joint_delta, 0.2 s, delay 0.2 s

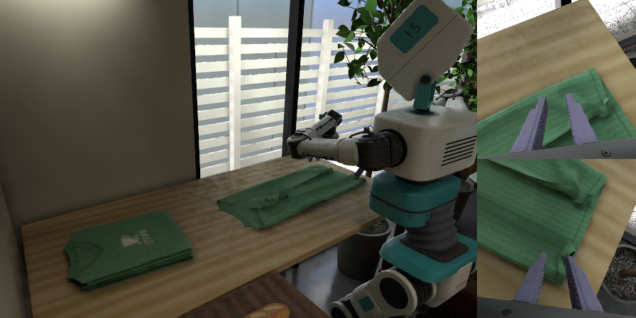R joints 109 56 -123 137 -119 58 63, 403 -170 52, 38 18 -91, 44 -90 1, 33. L joints 76 5 -76 79 50 -85 59, 585 -52 86, 46 -9 -88, -19 -98 0, 31. Torso joints 312. Base. Camera -527 1028 658, 81 -47 -36, -51 -86 0

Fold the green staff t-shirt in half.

R500501500500500499499500 L491411481382454560487500 B500500500
